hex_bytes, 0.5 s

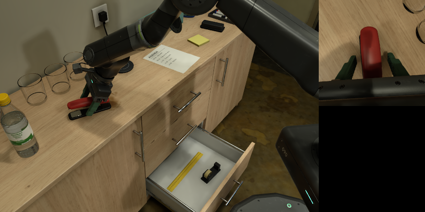R -252 630 706, -51 86 -5, -40 -18 90, 66. Camera 1394, 0 67 74, 100 1 0

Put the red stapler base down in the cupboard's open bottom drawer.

7FB7F880B800800800C38
